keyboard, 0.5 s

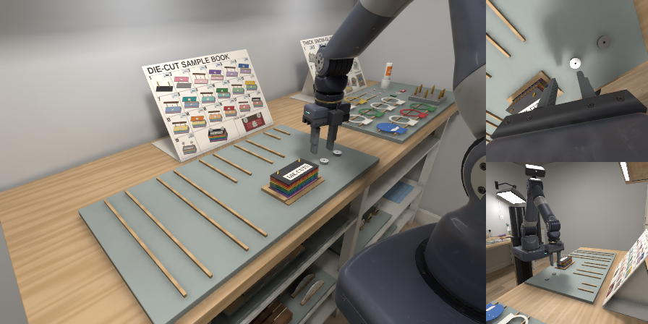R 205 351 687, 0 100 0, 93 0 38, 40. Base. Camera 428, -1 50 87, 100 2 0

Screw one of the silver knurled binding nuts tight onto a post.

> d16 f15 w18 q18
